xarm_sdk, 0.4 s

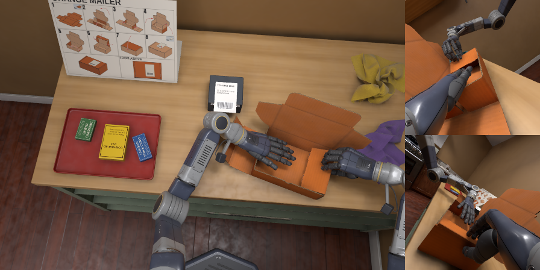R 577 -106 949, 3 49 -87, 5 87 49, 21, tips 15 16 124, 21 51 126, 4 53 126, -12 57 121, -28 49 109. L 548 86 869, -9 -34 -94, -16 93 -32, 29, tips 55 -104 74, 27 -144 97, 4 -154 102, -18 -145 97, -40 -123 85. Base. Camera 191 168 1941, 32 12 -94, 37 -93 1
right.set_servo_cartesian([576.5, -106.4, 948.7, 150.5, -0.1, 176.8])
right.set_gripper_position(189)
right.move_thumb(14.6, 15.6, 124.2)
right.move_index(20.6, 51.4, 125.8)
right.move_middle(3.7, 52.6, 125.8)
right.move_ring(-12.4, 57.4, 121.1)
right.move_little(-27.8, 49.0, 108.7)
left.set_servo_cartesian([548.1, 85.6, 868.9, -160.9, -7.8, -172.9])
left.set_gripper_position(257)
left.move_thumb(54.7, -104.5, 74.2)
left.move_index(26.6, -143.6, 97.0)
left.move_middle(4.4, -153.5, 102.0)
left.move_ring(-17.8, -144.8, 97.4)
left.move_little(-40.0, -122.9, 85.4)
base.move(0.0, 0.0, 0.0)

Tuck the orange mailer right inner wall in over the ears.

right.set_servo_cartesian([578.2, -94.0, 947.2, 159.5, -0.3, 177.7])
right.set_gripper_position(81)
right.move_thumb(15.6, 20.6, 123.8)
right.move_index(20.4, 50.0, 125.3)
right.move_middle(3.7, 52.6, 124.8)
right.move_ring(-12.4, 58.1, 121.1)
left.set_servo_cartesian([547.1, 84.6, 860.8, -160.9, -9.4, -173.0])
left.set_gripper_position(265)
left.move_thumb(55.6, -104.2, 74.3)
left.move_index(26.5, -143.7, 96.9)
left.move_middle(4.4, -153.6, 101.9)
left.move_ring(-18.1, -144.9, 97.4)
left.move_little(-39.4, -122.9, 84.8)
base.move(-0.1, 0.0, 0.0)
